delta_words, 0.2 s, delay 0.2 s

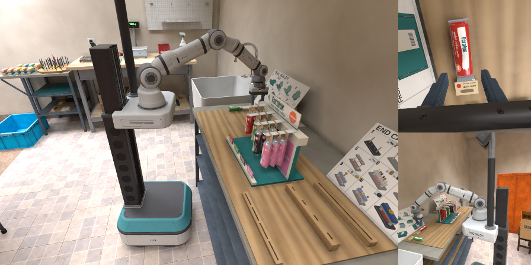R 384 576 1339, 1 99 -10, -99 0 -12, 51. Base. Camera 1491, 0 51 86, 100 1 0

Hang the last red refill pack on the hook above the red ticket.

R right 3 down 48 near 6 ccw 2 B500500500
